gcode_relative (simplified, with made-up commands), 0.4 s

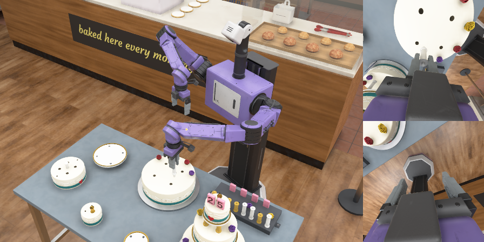R 335 -129 1006, 0 0 -100, 0 -100 0, 94. L 579 121 932, -1 0 -100, -95 -30 1, 22. Base. Camera 1371 1135 2202, -50 -61 -62, -78 63 1

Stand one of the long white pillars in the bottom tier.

T2 G91 G1 X39.6 Y-64.6 Z1.5 A0.0 B0.0 C0.0 S0.0
